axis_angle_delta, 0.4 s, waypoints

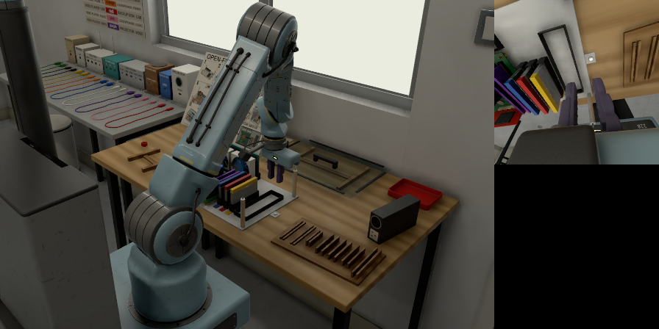R 514 128 113, 0 1 -100, -3 -100 -1, 20. Base. Camera -359 -614 742, 64 61 -46, 69 -72 0

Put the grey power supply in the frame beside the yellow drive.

position: 5.1 -9.5 0.2; rotation: -0.11 0.05 -0.99 3.2; gripper: 5.0
base: 0.0 0.0 0.0
